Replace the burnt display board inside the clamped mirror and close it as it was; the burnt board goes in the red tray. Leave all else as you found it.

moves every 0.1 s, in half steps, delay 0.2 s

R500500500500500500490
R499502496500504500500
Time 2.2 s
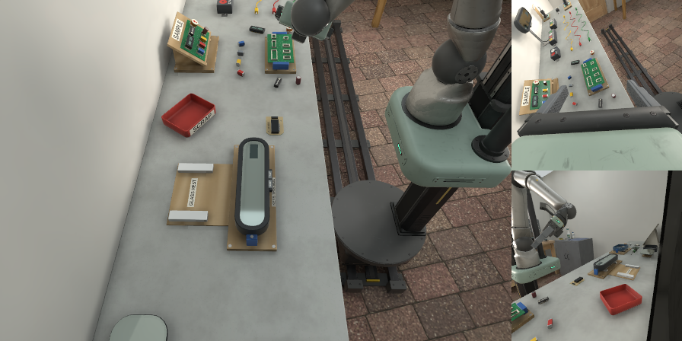C554 R528624455506558581593527474110e598540426

R498506487498512500500
R495512473494524499500
R492516456492538501500
R487524439490552500500
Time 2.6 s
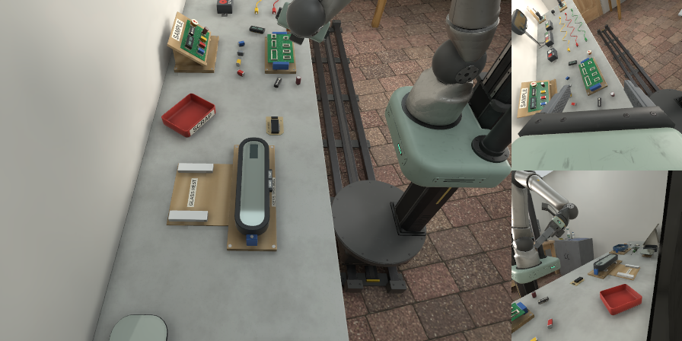C554 R528625453511559580591526468100e596541426

R483530426488564500500
R480532417486570500500
R481532413486574500500
R479532411487576502500
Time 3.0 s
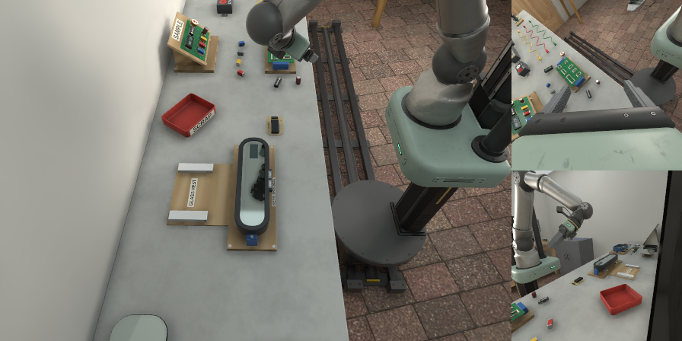C554 R525631438542565563569522431100e579548424

R478532409487576502500
R476532406488576500500
R472532408490576500500
R470530407490578500500
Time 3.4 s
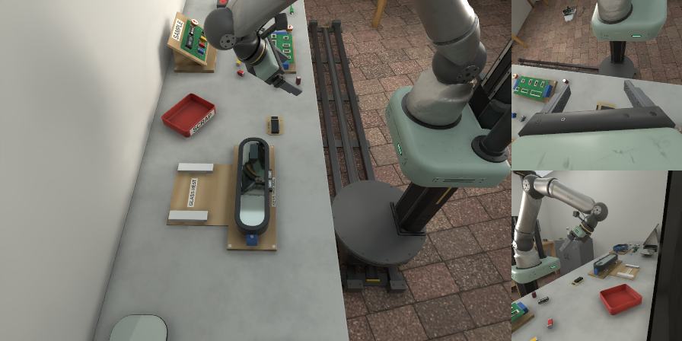C554 R520638418568570523519514403100e563559423

R468530407489578502500
R464530408489578502500
R464530408491578503500
R461530410492580501500
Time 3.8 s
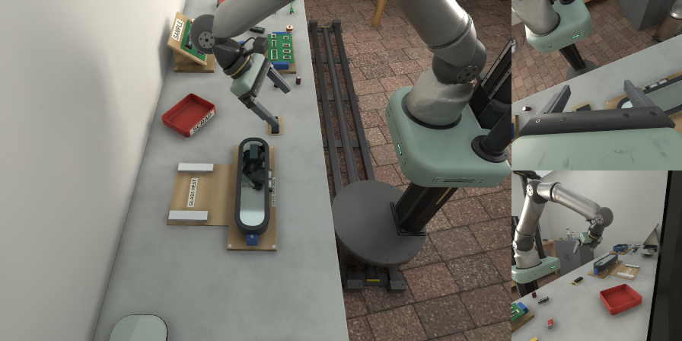C554 R513645397567570477462507408100e555566423

R459528411492580501500
R457528413493578503500
R454528415493578503500
R459526424494572501500
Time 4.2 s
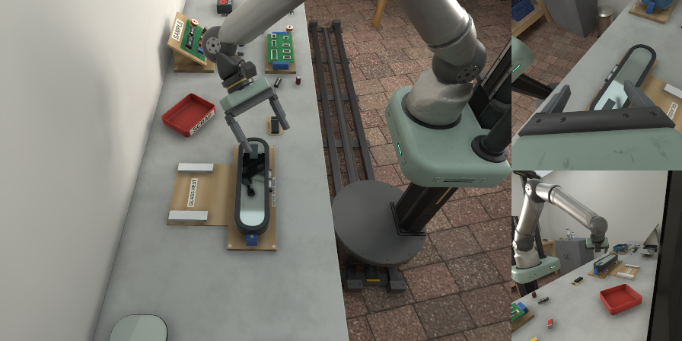C554 R506650379546568443421503439100e556565424

R464524439496560501500
R474518455497544504500
R485512473500530502500
R492506488500516502500
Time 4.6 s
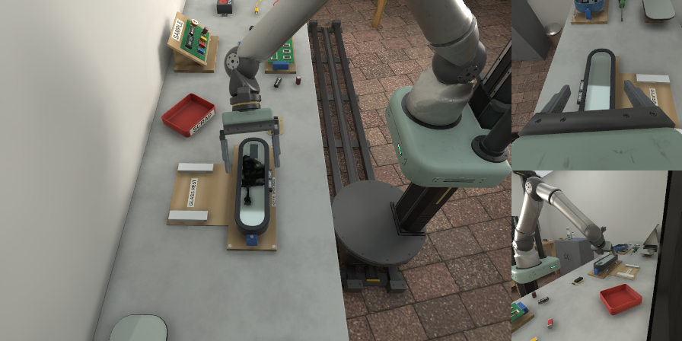C554 R496657361507564424400501491100e560562422

hold
R500500500500502500500
hold
hold
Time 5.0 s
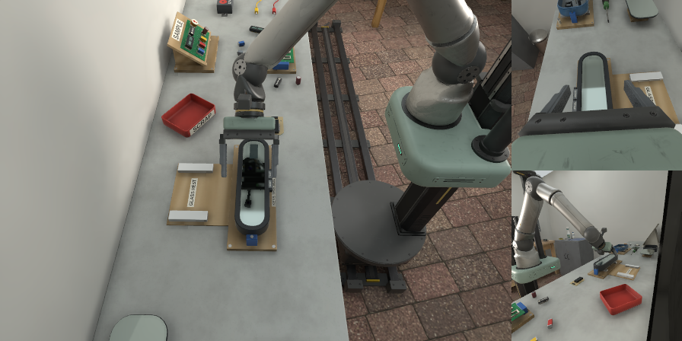C554 R494658358499564423400500501100e561561421

R502502502
R507506505
R513512506
R515522507
R511530506
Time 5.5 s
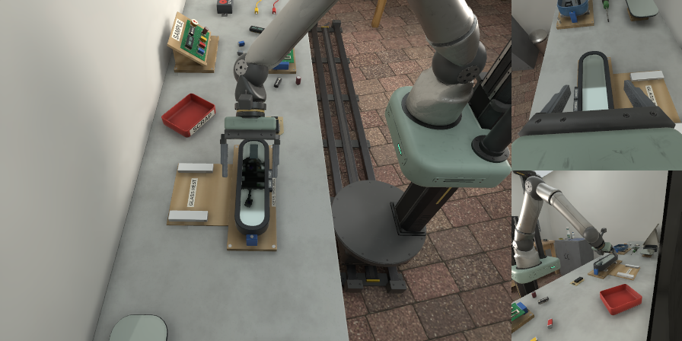C554 R495658359499564423400500502100e561560421

R505528505
R502522502
R502512500
hold
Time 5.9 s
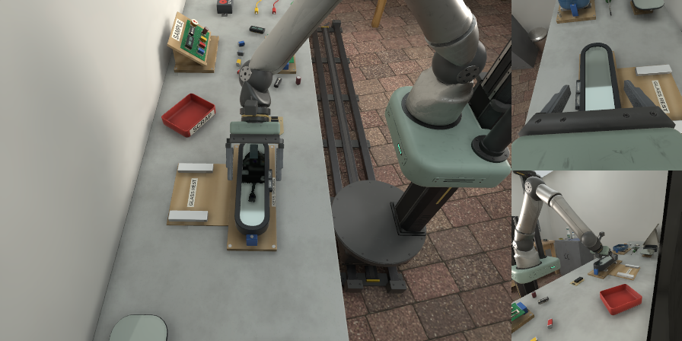C554 R497664360499564423400500502100e560562422

hold
R498500500500500500460
R498500500500500500460
R500500500500500500460
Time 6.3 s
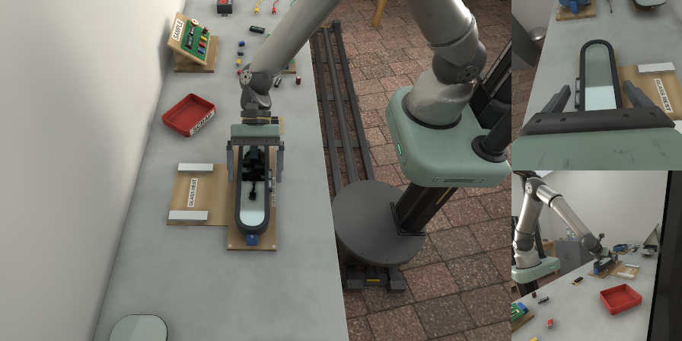C554 R498665360499564423400500502100e559563422

R502500500500500500490
R502498500500500500490
R502494500500500500490
R502486500
R502472500
R502458500
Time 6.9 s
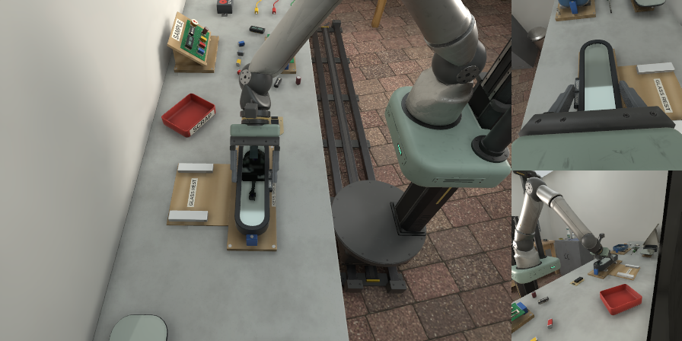C554 R497665360499564423400500502082e559563422

R502466500
R498480498
R500488500
hold
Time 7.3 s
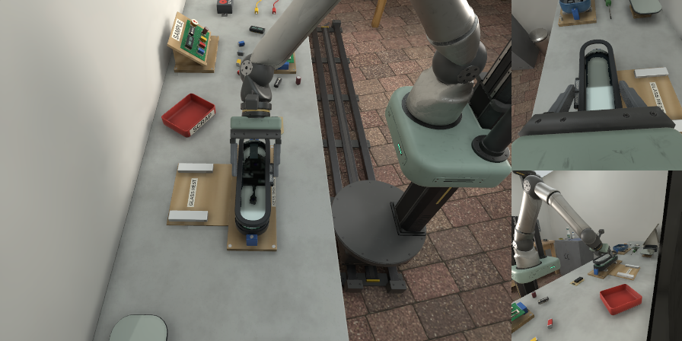C554 R498659360498564423400500502082e562559422

hold
hold
R510500500
R523500498
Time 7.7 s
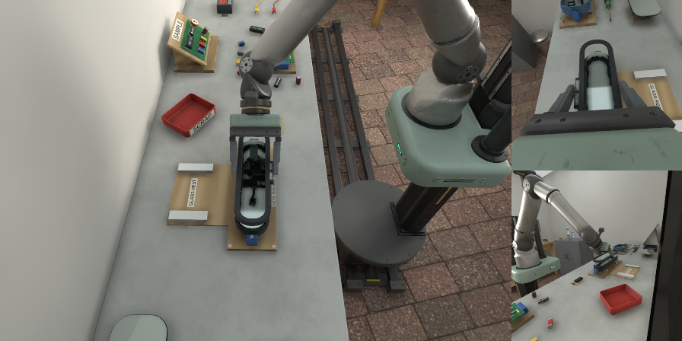C554 R498657360499564423400500502082e563559422

R545500498
R563502497
R580504498
R588510497
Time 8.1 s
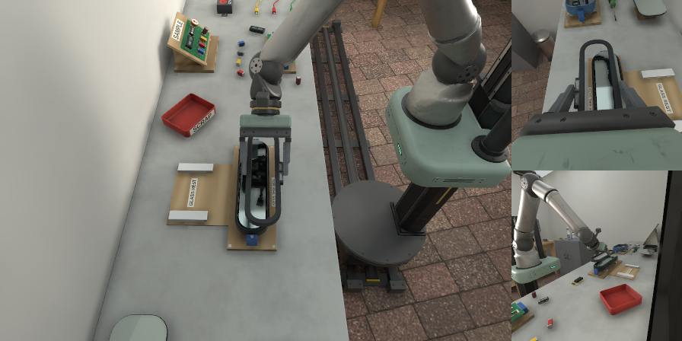C554 R505658360498564423400500502082e566556423

R582528498
R565550497502500498500
R543566498
R524570500500500500500
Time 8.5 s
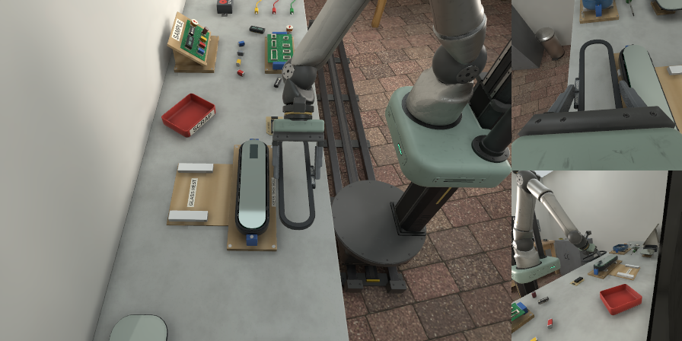C554 R523662359498564423400500502082e573551424

R510556500
R504538501
R502526500
R500518500
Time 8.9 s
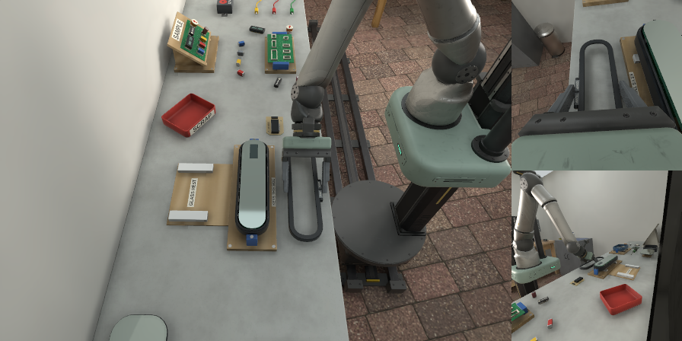C554 R528676359498564423400500502082e566557424

R498508500
R500502500500500500512
hold
hold
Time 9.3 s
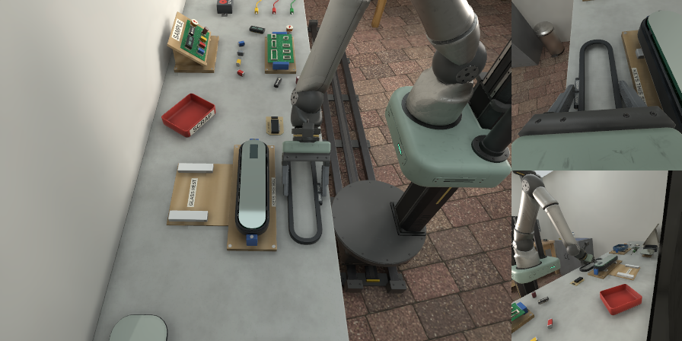C554 R528679359498564423400500502082e562559424

hold
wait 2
R500488500
R498472500
R496450501
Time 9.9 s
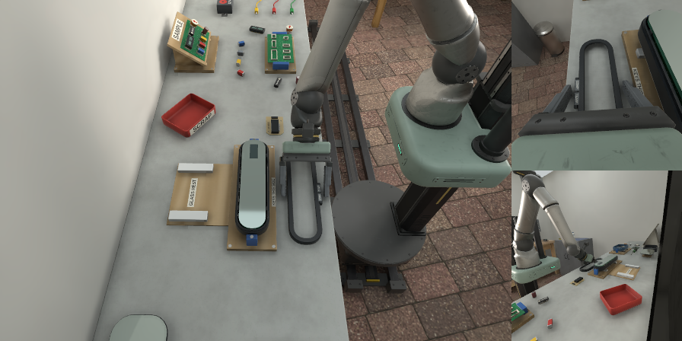C554 R528679359498564424400500502094e562559424

R487430502
R465426500
R443434500502500500474
R420458502
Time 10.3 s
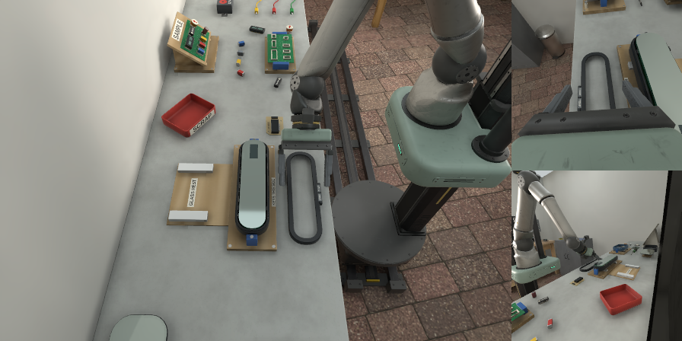C554 R526666359498564424400500502094e570553424

R408480504502500500500
R406498503
R420504502
R445508502
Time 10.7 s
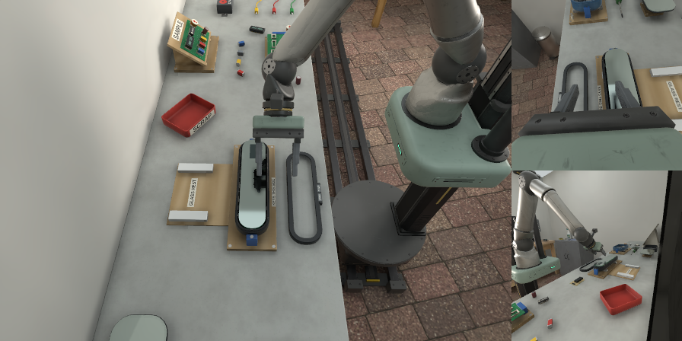C554 R507658360498566425400500502068e570554423

R467510500
R486506500502502500500
hold
hold
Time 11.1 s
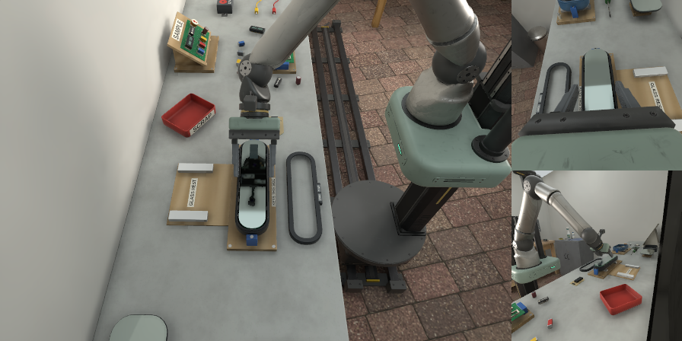C554 R497660360498566425400500502068e562560422

hold
hold
R500508502
R500518502
R500520500
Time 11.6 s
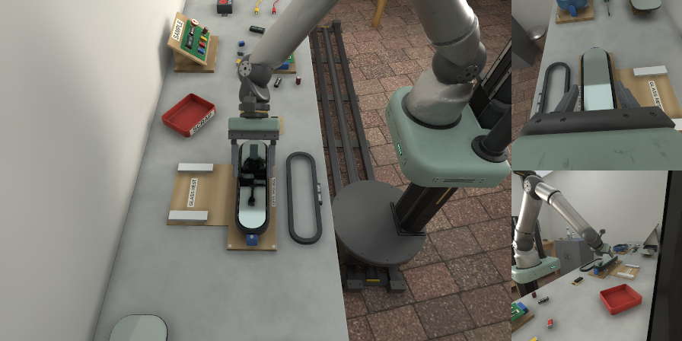C554 R497660360498566425400500503068e562560422

R500516500
R500510500
hold
hold
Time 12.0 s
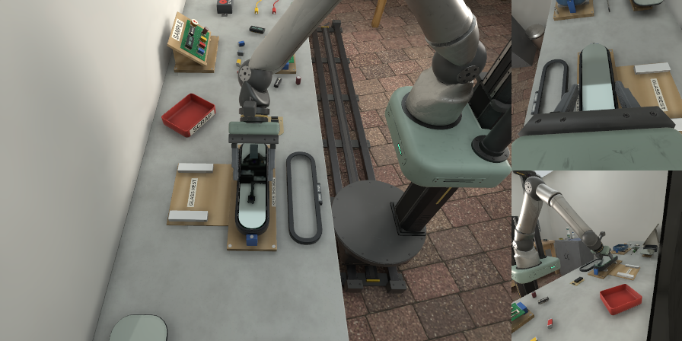C554 R496664360498566425400500503068e560562422

R500500500500498500487
hold
hold
hold
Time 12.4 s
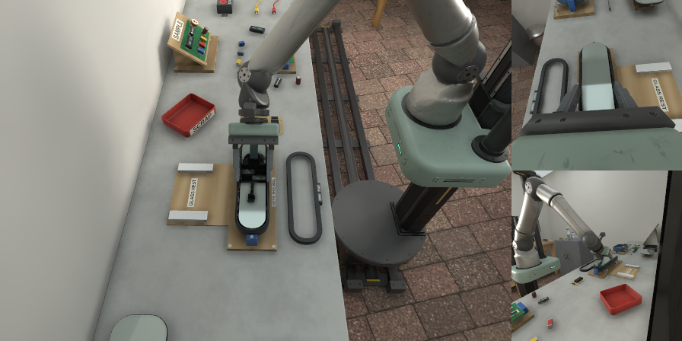C554 R496664360498566425400500502057e559562422

hold
R500494500500500500497
R500488500
R500478500
R500472500
R500476500
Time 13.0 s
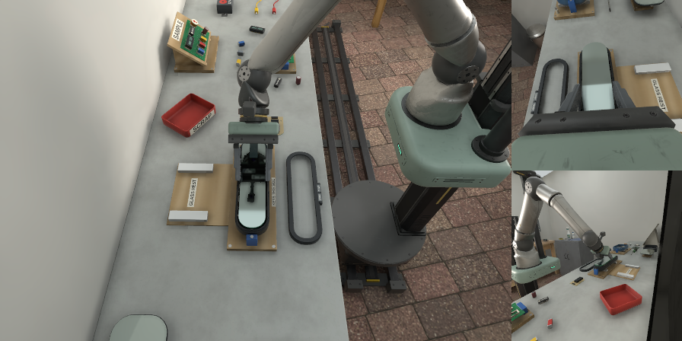C554 R496663360499566425400500502058e560561422

R500482500
hold
hold
hold
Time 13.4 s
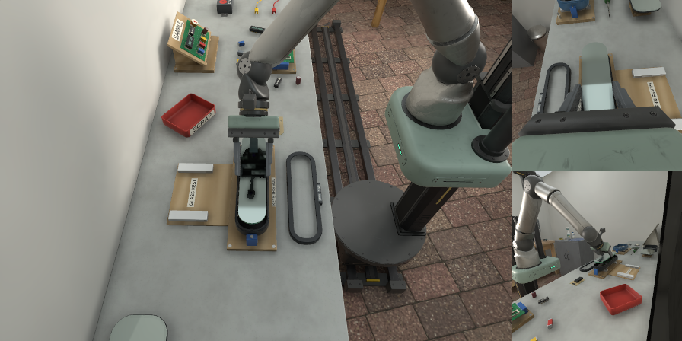C554 R496658360498567425400500502058e563559422

R490498500
R475498502
R451500503
R428500503
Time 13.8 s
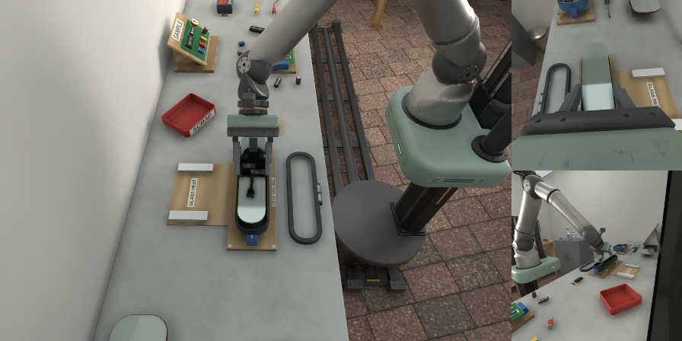C554 R496658360498566425400500502058e562559422

R412500503498502500500
R404502503
R404512503
R412526503
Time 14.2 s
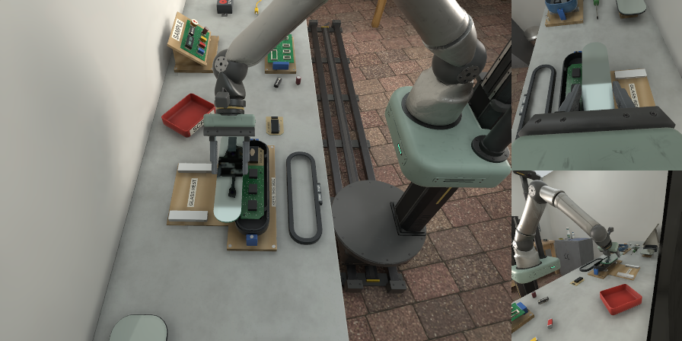C554 R481658361499566425400500502058e554567421

R435546503
R457560500
R478556500
R492542501
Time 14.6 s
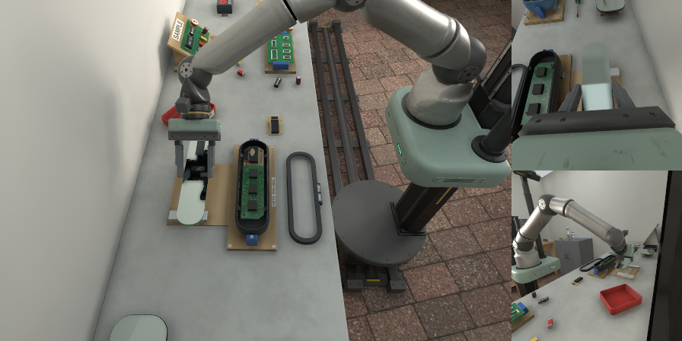C554 R463662361499566425400500502058e542584419

R498526500
R500518500
R500508500
R500502500500500500511
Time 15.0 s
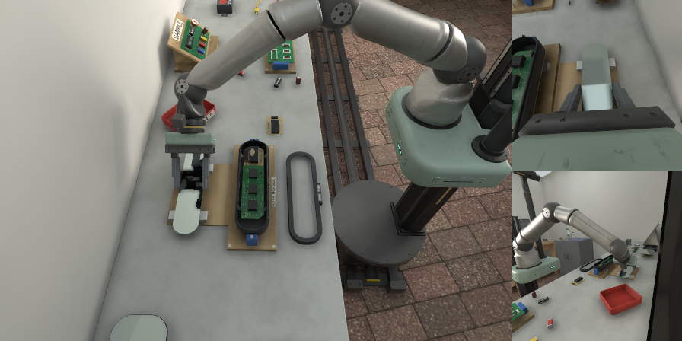C554 R459674361498566425400500502058e538592419

hold
hold
hold
hold
